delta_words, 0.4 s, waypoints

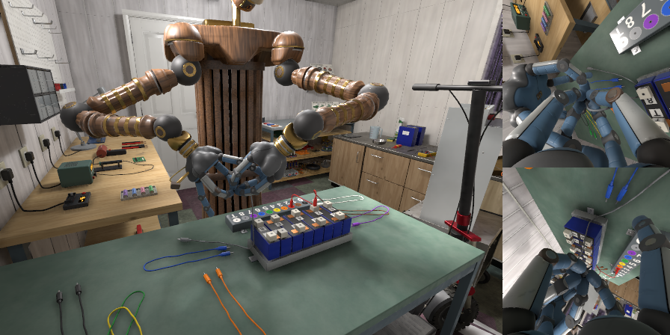R -53 331 704, 70 71 -11, 19 -3 98, 6, tips 0 -13 162, 116 0 177, 0 13 162, -115 0 177. L -40 307 703, -70 71 12, 61 50 61, 6, tips 0 13 179, 11 -1 179, 0 -13 179, -15 0 178. Base. Camera 529, 0 33 94, 100 -1 0

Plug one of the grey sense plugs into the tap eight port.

R right 0 open 9t500494500i505500498m500507500r495500497 L right 0 tipaway 0 close 6t500481488i473501481m498527482r527500482 B500500500
